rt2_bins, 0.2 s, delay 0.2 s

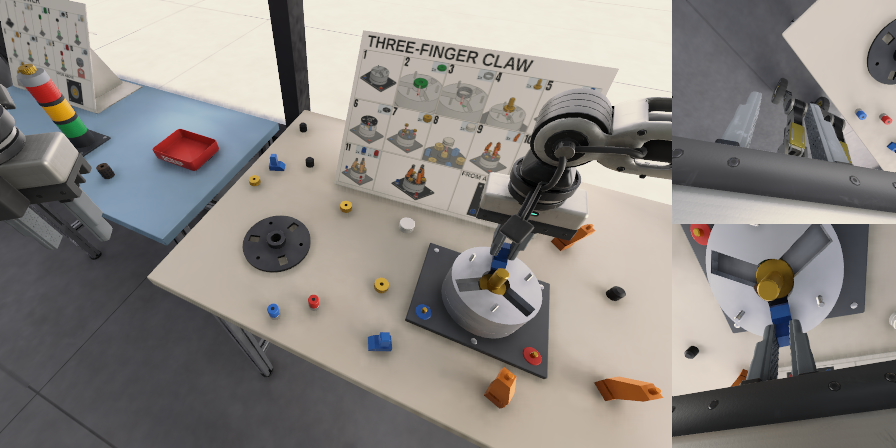R 376 -258 98, -3 -10 -99, 42 90 -10, 13. L 335 313 193, 0 0 -100, 21 -98 0, 47. Base. Head 0 52. Camera 115 0 489, 62 0 -78, 0 -100 0

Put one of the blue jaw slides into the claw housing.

0 127 127 125 133 125 128 255 128 128 128 128 128 128 146 128 128 128 128 128
